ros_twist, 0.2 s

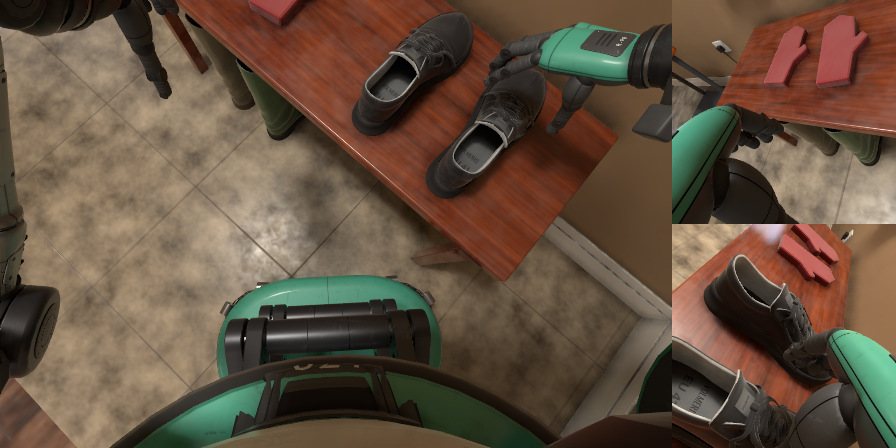R 475 -301 138, 1 0 -100, 72 69 1, 96, tips 15 -12 123, 21 103 125, 4 105 125, -13 104 121, -28 103 103. L 529 188 202, 0 0 -100, -100 0 0, 96, tips 15 12 123, 21 -106 124, 4 -106 125, -13 -107 122, -28 -104 102. Camera 236 -4 548, 16 -3 -99, -5 -100 2

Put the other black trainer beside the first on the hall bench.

right_twist: {linear: {x: -0.071, y: 0.067, z: 0.166}, angular: {x: 0.00, y: 0.00, z: 0.00}}
right_gripper: {position: 0.096}
right_thumb: {thumb_x: 0.000, thumb_y: 0.000, thumb_z: 0.000}
right_index: {index_x: 0.001, index_y: 0.009, index_z: -0.002}
right_middle: {middle_x: 0.000, middle_y: 0.000, middle_z: 0.000}
right_ring: {ring_x: 0.000, ring_y: 0.008, ring_z: 0.000}
right_little: {little_x: 0.000, little_y: 0.000, little_z: 0.000}
left_twist: {linear: {x: 0.000, y: 0.000, z: 0.000}, angular: {x: 0.00, y: 0.00, z: 0.00}}
left_gripper: {position: 0.096}
left_thumb: {thumb_x: 0.000, thumb_y: 0.000, thumb_z: 0.000}
left_index: {index_x: 0.000, index_y: 0.000, index_z: 0.000}
left_middle: {middle_x: 0.000, middle_y: 0.000, middle_z: 0.000}
left_ring: {ring_x: 0.000, ring_y: 0.000, ring_z: 0.000}
left_little: {little_x: 0.000, little_y: 0.000, little_z: 0.000}
